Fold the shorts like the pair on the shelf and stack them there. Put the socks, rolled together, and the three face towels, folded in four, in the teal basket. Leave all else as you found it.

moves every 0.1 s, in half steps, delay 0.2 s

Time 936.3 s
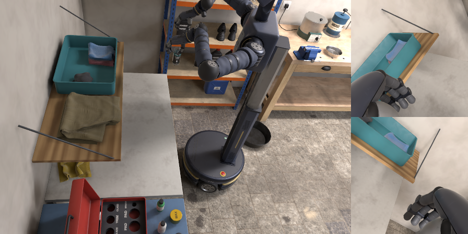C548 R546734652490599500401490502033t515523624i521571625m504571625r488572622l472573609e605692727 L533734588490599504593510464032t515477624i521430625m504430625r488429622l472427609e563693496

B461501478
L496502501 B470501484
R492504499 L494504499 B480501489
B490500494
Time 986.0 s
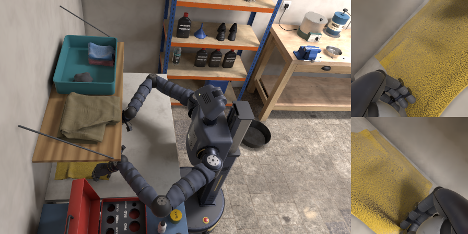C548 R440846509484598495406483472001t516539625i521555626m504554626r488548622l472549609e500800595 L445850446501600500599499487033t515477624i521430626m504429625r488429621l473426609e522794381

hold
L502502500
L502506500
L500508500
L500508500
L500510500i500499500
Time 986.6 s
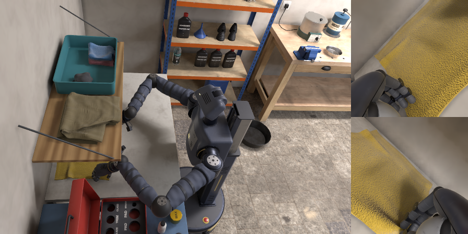C548 R440846509484598495406483472001t516539625i521555626m504554626r488548622l472549609e500800595 L445851446500600500599500487032t515477624i521430626m504429625r488429621l473426609e522795381

hold
Lm500500501
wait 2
Lt500495500i500505500m500505500r500505500l500505500
hold
Lt500494500i500505500m500505500r500505500l500505500
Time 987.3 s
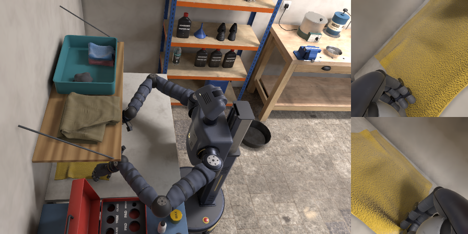C548 R440846509483598495406483472001t516539625i521555626m504554626r488548622l472549609e500800595 L445851446500600500599500487032t515477625i521430625m504430625r488430621l473427609e522795381

Lt500494500i500506500m500505500r500505500l500505500
Lm500505500r500505500l500505500
Lt500495500i500506500m500505500r500505500l500505500
Lt500494500i500506500m500505500r500505500l500505500
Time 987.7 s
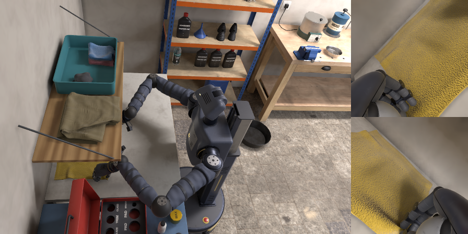C548 R440846509483598495406483472001t516539625i521555626m504554626r488548622l472549609e500800595 L445851446500600500599500487020t515471625i521437626m504437625r488437622l472434609e522795381

Lt500494500i500506500m500505500r500505500l500505500
Lt500493500i500507500m500505500r500505500l500505500
Lt500493499i500507499m500505500r500505500l500505500
Lt500492499i500507499m500505500r500505500l500505500
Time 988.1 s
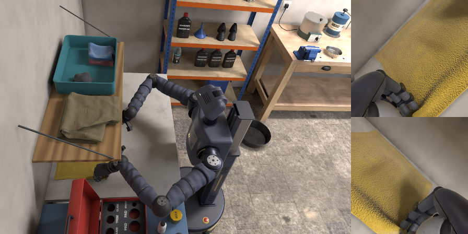C548 R440846509483598495406483472001t516539625i521555626m504554626r488548622l472549609e500800595 L445851446500600500599500487009t515467625i521443626m504442625r488443622l472440609e522795381

L502508500t501492499i500507499m500505500r500505500l500505500
Lt501497499m500506499r500505500l500505500
L502510500500500498500i500501499m500506499r500505500l500505500
Lm500506500r500505500l500505500
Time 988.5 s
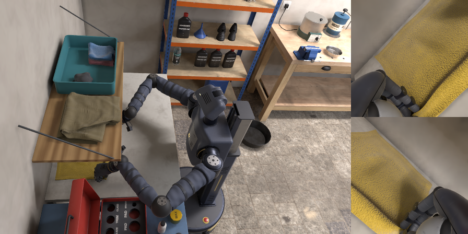C548 R440846509483598495406483472001t516539625i521555626m504554626r488548622l472549609e500800595 L445851446500600500599500487002t515465626i522447626m504447626r488449622l472446609e522795381

Lt500494499i499502499m500501500r500503500
Lt501485496i499508497m500501499
Lt502477492i499512495m500503497
Lt503473489i499515494m500505497
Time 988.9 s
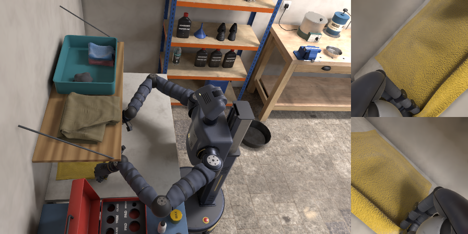C548 R440846509484598495406483472001t516539625i521555626m504554626r488548622l472549609e500800595 L445851446500600500599500487001t515465626i521449626m504450625r488453622l472451609e522795381

hold
hold
Li494511495
hold
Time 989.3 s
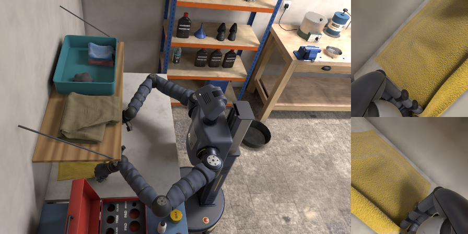C548 R440846509483598495406483472000t516539625i521555626m504554626r488548622l472549609e500800595 L445851446501600500599499487000t515463625i526452625m503452624r488453622l472451609e522795381

L500510500
hold
Lt503476491
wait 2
Li493512495m501504498
hold
L500508498
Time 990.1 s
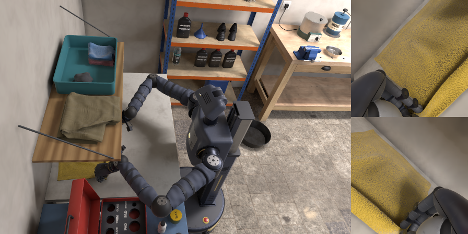C548 R440846509483598495406483472000t516539625i521555626m504554626r488548622l472549609e500800595 L445851446501600500599499487000t515462625i526451625m503451624r488453622l472451609e522795381

Lt504477491i498515494
hold
L499510496
hold
hold
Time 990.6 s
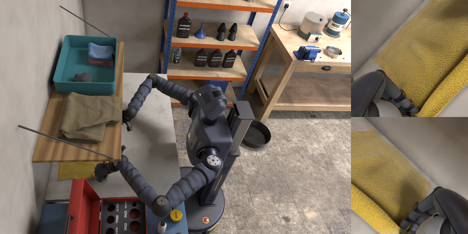C548 R440846509483598495406483472000t516540625i521555626m504554626r488548622l472549609e500800595 L445851446501600501599500487000t512461624i518448626m504451624r488453622l472451609e522795381

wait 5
L503506495500498502500
R500500500 L505500495499498508500
R504498501500498502500 L509492496501498514500
R507494503501496504500 L516484499502498520500
R511494504501498504500 L521478502502496520500
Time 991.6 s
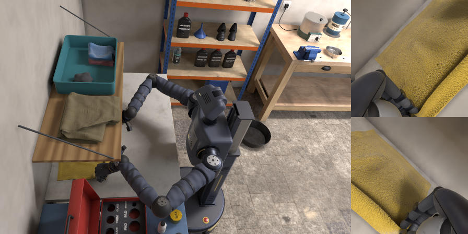C548 R440846509484598495406483472000t516540625i521555626m504554626r488548622l472549609e500800596 L445851446497600501599504488000t512461624i518448626m504451624r488453622l472451609e523796379

R513494504501500504500 L523480502501496518500
R515496505499500504500 L523482502501496514500
R519494505499500504500 L525484502500498512500
R521494504497500507500 L527486503500498512500
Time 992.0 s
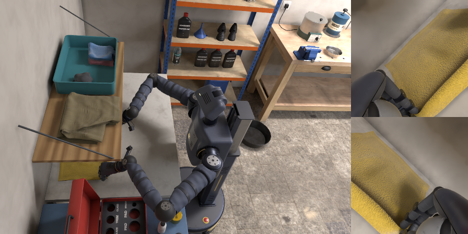C548 R443845510480598495407480470000t516540625i521555626m504554626r488548622l472549609e501800598 L449846446483598502598517490000t512461624i518448626m504451624r488453622l472451609e528797376

R523494504497500507500 L527488503502496510500e512494490
R519496503499500504500 L521492502e507492495
R513496502 L513496502e505496495
R506500501500500502500 L506500501498500500500e502500498
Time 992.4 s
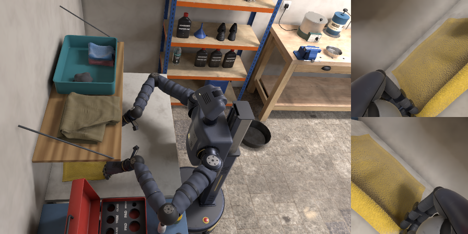C548 R447843511476597493408475471000t516540625i521555626m504554626r488548622l472549609e503801600 L454843447475597502597525493000t512461624i518448626m504451624r488453622l472451609e530796373

Le500500500
L502500500500500500500
hold
hold
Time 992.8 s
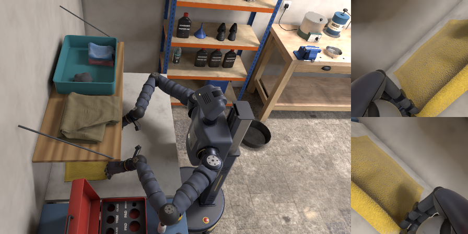C548 R448843511475597493408474471000t516540625i521555626m504554626r488548622l472549609e503801600 L455843447474597501596526493000t511461624i518448626m504451624r488453622l472451609e530796373

B499500500
B493500500
B480500500
B466500500
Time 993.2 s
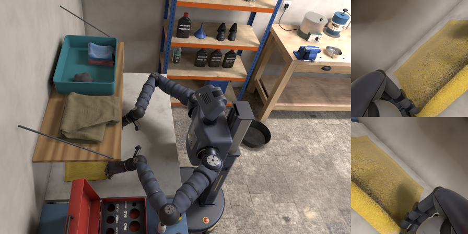C548 R448843511475597493408474471000t516540625i521555626m504554626r488548622l472549609e504801600 L456843447475597502596525493000t511461624i518448626m504451624r488453622l472451609e531796373

B453500499
B445500499
R502498502 B440500499
B439500500
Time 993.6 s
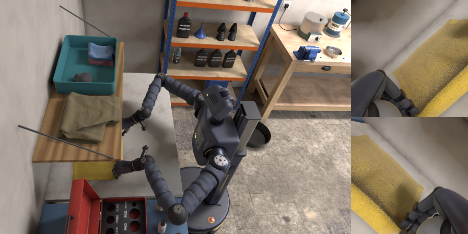C548 R464843513475597493408474471000t516540625i521555626m504554626r488548622l472549609e523801603 L472843449475597502597525493000t511461624i518448626m504451624r488453622l472451609e550796375

B441500500
B448500500
B458500500
B470500500
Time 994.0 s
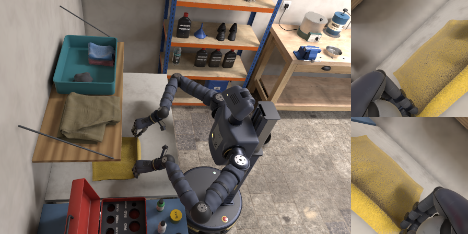C548 R492843516475596493408474471000t516540625i521555626m504554626r488548622l472549609e548801605 L500843452474597502596526493000t511461624i518448626m504451624r488453622l472451609e574796378

B484500500
hold
hold
hold
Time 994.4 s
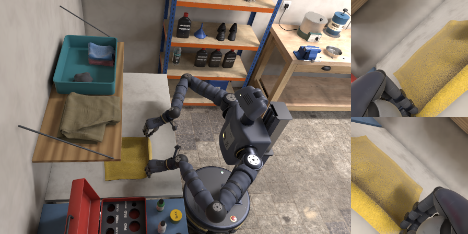C548 R501843517475596493408474471000t516540625i521555626m504554626r488548622l472549609e556801606 L508843453474597502596526493000t511461624i518448626m504451624r488453622l472451609e583796379

hold
hold
hold
hold
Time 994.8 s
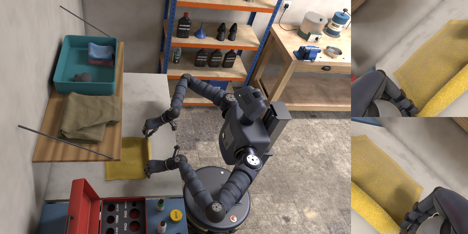C548 R500843517475597493408474471000t516540625i521555626m504554626r488548622l472549609e556801606 L508843453475597502596525493000t511461624i518448626m504451624r488453622l472451609e582796379

hold
R500492500e500492500 L500492500e500492500
R500480500e500480500 L500480500e500480500
R500466500e500468500 L500466500e500468500
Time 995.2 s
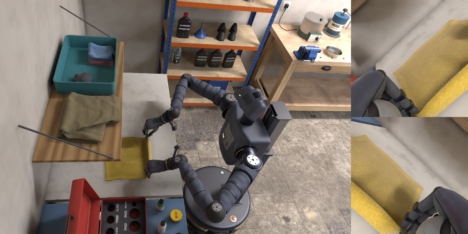C548 R500843517475597493408474471000t516540625i521555626m504554626r488548622l472549609e556800606 L508843453475597502596525493000t511461624i518448626m504451624r488453622l472451609e582796379

R502456500e500458500 L502456500e500458500
R502446500e500450500 L502446500e502450500
R500442502e500448502 L502442500e500448498
R500452502e500456502 L500452500e500454498
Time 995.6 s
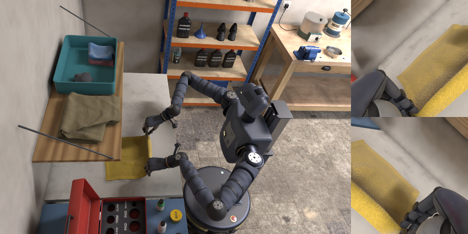C548 R500835517475597493408474471000t516540625i521555626m504554626r488548622l472549609e556792606 L508835453475597502596525493000t511461624i518448626m504451624r488453622l472451609e582787379

R500462502e500464500 L500462500e500464498
R500466500e500466500 L500466500e500468500
R500466500e500464500 L500466500e500464500
R500466500e500464500 L500464498e500464500
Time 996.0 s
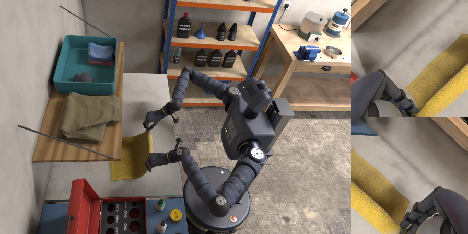C548 R500825517475597493408474471000t516540625i521555626m504554626r488548622l472549609e556783606 L508825453475597502596525493000t511461624i518448626m504451624r488453622l472451609e582778379

R500462500e500462500 L500462500e500462500
R500460500e500458500 L500460500e500460500
R500458502e502456502 L500458500e500458498
R500456502e502456502 L500456500e500454498
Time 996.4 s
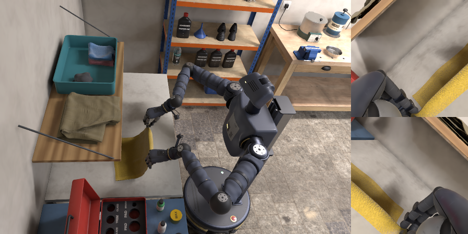C548 R500817517475597493408474471000t516540625i521555626m504554626r488548622l472549609e556775606 L508817453475597502596525493000t511461624i518448626m504451624r488453622l472451609e582770379

R500454500e500456500 L502454500e502454500
R502458500e500458500 L502458500e502458500
R500466500e500462500 L500466498e500462500
R500476500e500470500 L500478498e500470500
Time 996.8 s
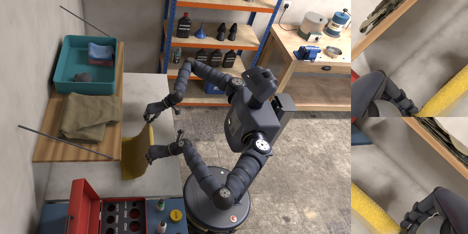C548 R500808517475597493408474471000t516540625i521555626m504554626r488548622l472549609e556765606 L508808453475597502596525493000t511461624i518448626m504451624r488453622l472451609e582760379

L500490500
hold
hold
hold
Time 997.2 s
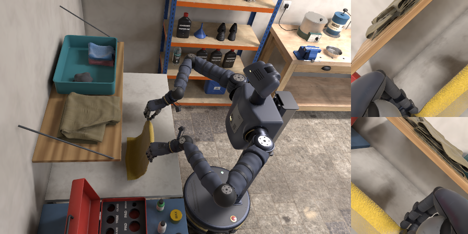C548 R500804517475597493408474471000t516540625i521555626m504554626r488548622l472549609e556762606 L508804453475597502596525493000t511461624i518448626m504451624r488453622l472451609e582757379

hold
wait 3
R504494501 L504494499
R509486503 L510486500
R517474505 L519474503
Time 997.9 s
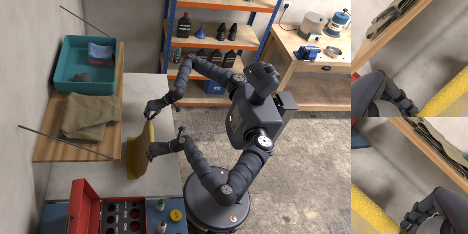C548 R500804517475597493408474471000t516540625i521555626m504554626r488548622l472549609e556762606 L508804453475597502596525493000t511461624i518448626m504451624r488453622l472451609e582757379

R525464506500502500500 L525464504500498500500
R529460505 L527460503
R529460505 L529460503
R529460503 L529460503500498500500
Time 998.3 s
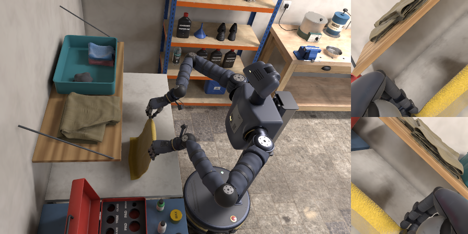C548 R504798518475596493408474472000t516540625i521555626m504554626r488548622l472549609e557759608 L512798454475597501597525494000t511461624i518448626m504451624r488453622l472451609e584754378

R529460503500502498500 L529460505
R529460505 L529460505
R529462505500500500500e508472511 L531462505
R531462505e507474507 L531462505
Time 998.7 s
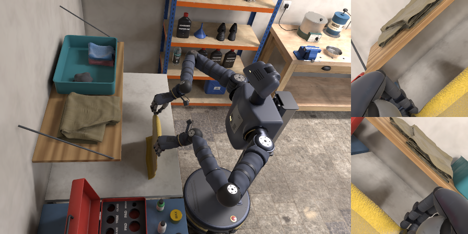C548 R510789518475597493407474473000t516540625i521555626m504554626r488548622l472549609e558755609 L518789455474597501597526495000t511461624i518448626m504451624r488453622l472451609e585750377

R533462504e505480503 L531464503
R533464504e504482501 L531464503
R531466503e505480503 L531464503
R523474504e504486501 L525474502
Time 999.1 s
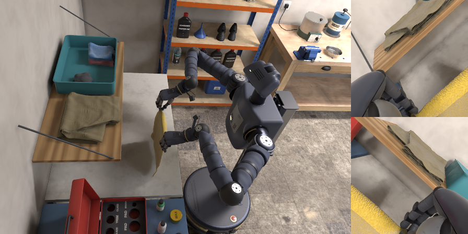C548 R517781519475597493408474472000t516540625i521555626m504554626r488548622l472549609e559750610 L524781456474597501596526495000t511461624i518448626m504451624r488453622l472451609e587745376

R514482501e502490502 L514482501
R506492501e502492502 L506492501
hold
hold
